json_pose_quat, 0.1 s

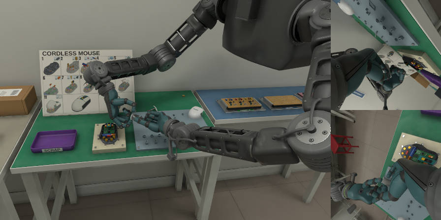R 459 -91 119, -76 62 -21, 37 15 -92, 17, tips 17 25 106, 17 70 108, 6 43 74, -10 41 66. L 456 -75 118, 76 -64 8, 59 74 33, 0, tips 15 -39 124, 16 -55 125, 6 -44 71, -10 -40 63. Base. Camera 710 619 587, -40 -77 -50, -90 44 5
{"right": {"position": [0.459, -0.091, 0.119], "rotation": [0.607, -0.632, -0.453, 0.165], "gripper": 0.017, "thumb": [0.017, 0.025, 0.106], "index": [0.017, 0.070, 0.108], "middle": [0.006, 0.043, 0.074], "ring": [-0.010, 0.041, 0.066]}, "left": {"position": [0.456, -0.075, 0.118], "rotation": [0.722, 0.337, 0.589, -0.132], "gripper": 0.000, "thumb": [0.015, -0.039, 0.124], "index": [0.016, -0.055, 0.125], "middle": [0.006, -0.044, 0.071], "ring": [-0.010, -0.040, 0.063]}, "base": [0.000, 0.000, 0.000]}

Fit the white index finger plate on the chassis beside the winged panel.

{"right": {"position": [0.458, -0.090, 0.119], "rotation": [0.607, -0.632, -0.454, 0.164], "middle": [0.006, 0.043, 0.073]}, "left": {"position": [0.455, -0.075, 0.118], "thumb": [0.015, -0.041, 0.124], "index": [0.016, -0.052, 0.125]}}
